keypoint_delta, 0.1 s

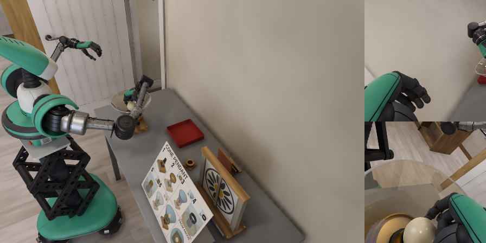R -287 963 1225, -1 100 0, -93 -2 36, 33, tips 15 13 124, 15 79 125, 6 44 67, -10 40 60, -21 40 54. L -547 803 1533, 62 77 -11, -76 63 13, 35, tips 15 -22 124, 21 -72 125, 4 -72 125, -12 -72 121, -28 -75 109. Base. Camera 1141, 1 66 75, 100 -2 0

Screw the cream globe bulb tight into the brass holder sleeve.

R499499501484500497520501500t502525495i502476495m500500497r500501498l500501498 L500500500503497498496502500t500501500m500500500r500500500 B500500500
